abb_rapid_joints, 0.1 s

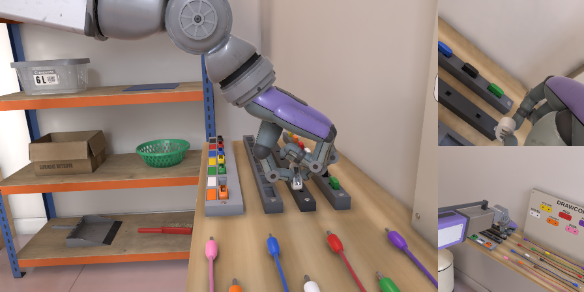R joints -12 76 142 2 -39 -1, 742 173 40, -1 1 -100, 97 23 -1, 0, tips 18 37 103, 19 59 104, 7 32 70, -8 28 64, -17 31 57. Torso joints 697. Base. Camera 740 -242 212, -22 94 -28, 98 21 -5
MoveAbsJ [-12.4,75.5,141.7,1.8,-38.9,-1.4], vmax, fine, tool0;
g_MoveTo 0.0;
Set_thumb [17.6,36.6,103.4];
Set_index [19.4,58.7,104.1];
Set_middle [6.9,32.1,70.2];
Set_ring [-7.7,28.2,64.2];
Set_little [-16.9,31.4,56.6];
Set_torso [696.5];
Set_base [0.0,0.0,0.0];

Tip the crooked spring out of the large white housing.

MoveAbsJ [-8.5,75.0,156.8,17.1,-39.5,-11.0], vmax, fine, tool0;
Set_thumb [17.7,39.1,101.6];
Set_index [19.8,54.3,101.1];
Set_middle [6.9,32.1,70.0];
Set_ring [-7.8,28.2,63.0];
Set_little [-16.1,30.9,57.9];
Set_base [0.1,0.0,0.0];
